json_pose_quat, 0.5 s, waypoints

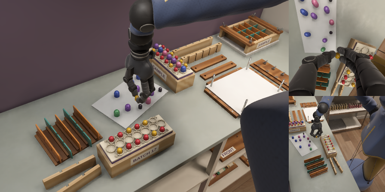R 706 93 160, 2 0 -100, -79 -62 -2, 5, tips 0 -14 177, 15 9 177, -15 18 178. Camera -24 235 866, 70 -16 -69, -18 -98 4
{"arm": {"position": [0.706, 0.093, 0.160], "rotation": [0.005, -0.899, 0.438, -0.006], "gripper": 0.005, "thumb": [0.000, -0.014, 0.177], "index": [0.015, 0.009, 0.177], "middle": [-0.015, 0.018, 0.178]}}

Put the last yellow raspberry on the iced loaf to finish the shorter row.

{"arm": {"position": [0.637, 0.045, 0.146], "rotation": [0.002, -0.942, 0.336, 0.002], "gripper": 0.002, "thumb": [0.000, -0.013, 0.176], "middle": [-0.015, 0.014, 0.177]}}
